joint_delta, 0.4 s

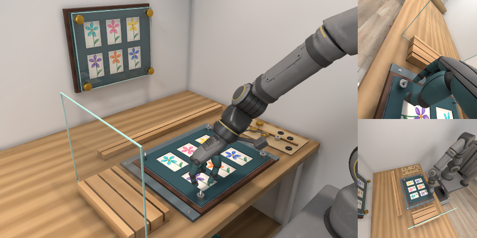R joints 18 4 28 135 59 34 -105, 367 149 63, 0 0 -100, 40 92 0, 14, tips 12 21 104, 13 58 105, 6 37 57. Torso joints 531. Base. Camera 7 580 511, 64 -62 -45, -68 -73 2

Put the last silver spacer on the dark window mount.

R609491383493498526516502t500499500i500501500m499500504 B500500500
